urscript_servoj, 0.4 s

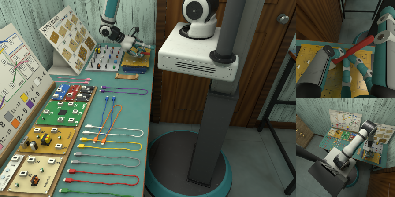R joints 13 55 103 -33 69 -44, 374 -201 859, -69 -36 -62, 26 68 -68, 9, tips 0 -12 146, 100 -32 140, 7 11 145, -5 11 145, -63 -19 146. Torso joints 742. Base. Camera -31 914 1461, 24 -74 -62, -95 -32 1
servoj([0.2238, 0.9633, 1.7973, -0.5734, 1.2019, -0.7701])
rq_move(241)
set_thumb([0.000, -0.012, 0.146])
set_index([0.100, -0.032, 0.140])
set_middle([0.007, 0.011, 0.145])
set_ring([-0.005, 0.011, 0.145])
set_little([-0.063, -0.019, 0.146])
set_torso([0.742])
set_base([0.000, 0.000, 0.0000])

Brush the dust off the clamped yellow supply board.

servoj([0.2071, 0.9585, 1.8101, -0.5573, 1.2015, -0.7687])
rq_move(230)
set_thumb([0.000, 0.018, 0.121])
set_index([0.099, -0.033, 0.140])
set_middle([-0.006, -0.013, 0.127])
set_ring([0.008, -0.013, 0.126])
set_little([-0.061, -0.015, 0.146])
